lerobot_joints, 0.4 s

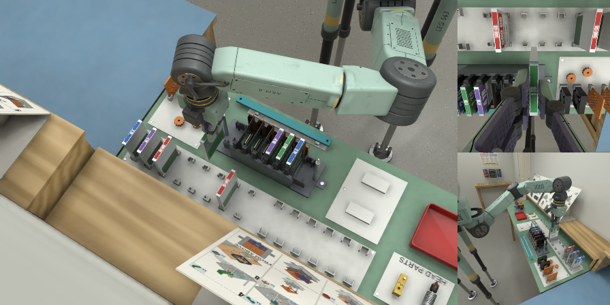R joints -21 117 76 90 63 102 113, 656 -252 205, 1 -1 -100, -15 -99 1, 9. Torso joints 595. Base. Camera 1029 35 1146, -33 -22 -92, -38 92 -9
{"j1.pos": -20.5, "j2.pos": 116.6, "j3.pos": 76.4, "j4.pos": 89.8, "j5.pos": 63.2, "j6.pos": 101.7, "j7.pos": 113.1, "grip.pos": 7, "t1.pos": 595.0, "forward.pos": 0.0, "left.pos": 0.0, "turn_left.pos": 0.0}

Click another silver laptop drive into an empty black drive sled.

{"j1.pos": -35.4, "j2.pos": 114.6, "j3.pos": 64.9, "j4.pos": 104.4, "j5.pos": 58.8, "j6.pos": 105.6, "j7.pos": 109.4, "grip.pos": 0, "t1.pos": 594.5, "forward.pos": 0.0, "left.pos": 0.0, "turn_left.pos": 0.0}
